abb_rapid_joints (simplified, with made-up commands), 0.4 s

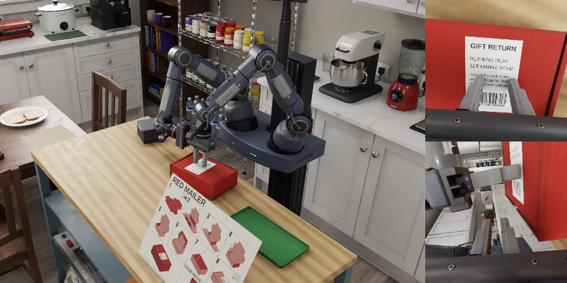R joints 3 51 -12 103 -114 -84 114, 418 -40 120, -15 98 -9, 1 -9 -100, 13. L joints -44 45 -27 97 -4 44 35, 475 36 85, 10 2 -99, 15 -99 0, 36. Torso joints 560. Base. Camera 1497 1282 1075, -58 -66 -48, -76 65 2
T_ROB_R: MoveAbsJ [2.8,51.3,-12.4,103.3,-113.8,-83.9,114.4], v10, fine, tool0;
T_ROB_R: g_MoveTo 13.1;
T_ROB_L: MoveAbsJ [-44.3,45.2,-26.7,97.0,-4.4,44.2,35.3], v10, fine, tool0;
T_ROB_L: g_MoveTo 36.1;
Set_torso [560.0];
Set_base [0.0,0.0,0.0];

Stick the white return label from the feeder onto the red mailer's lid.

T_ROB_L: MoveAbsJ [-48.4,43.0,-27.3,103.9,-5.0,40.6,38.7], v100, fine, tool0;
